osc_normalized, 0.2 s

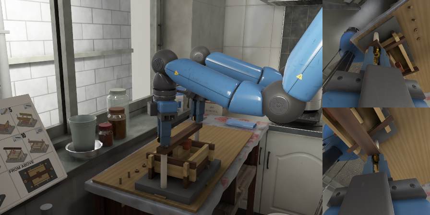R 531 -94 193, 0 1 -100, 89 -46 0, 16. L 544 169 192, 1 0 -100, 68 -73 1, 16. Base. Camera 200 915 496, 42 -88 -24, -90 -43 1

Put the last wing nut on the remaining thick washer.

[-0.001, -0.001, 0.005, -0.003, 0.006, -0.661, 0.99, 0.000, 0.000, 0.000, 0.003, -0.001, -0.664, 0.99, 0.000, 0.000, 0.000]
